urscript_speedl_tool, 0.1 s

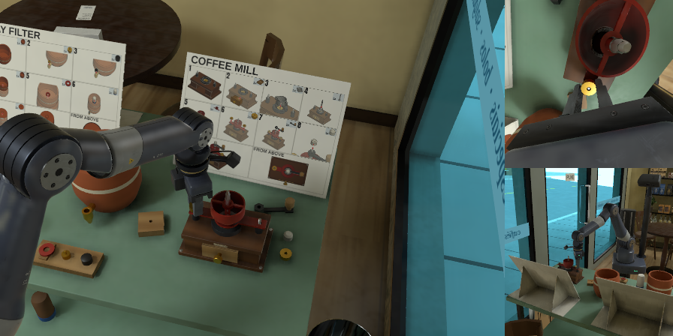R -91 879 747, 0 100 0, 39 0 -92, 27. Base. Camera 995, 3 71 70, 100 -4 0

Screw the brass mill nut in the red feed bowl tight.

speedl(in_tool([0.000, 0.000, 0.000, 0.00, 0.00, 1.31]), a=5)
rq_move(221)
set_base([0.000, 0.000, 0.00])
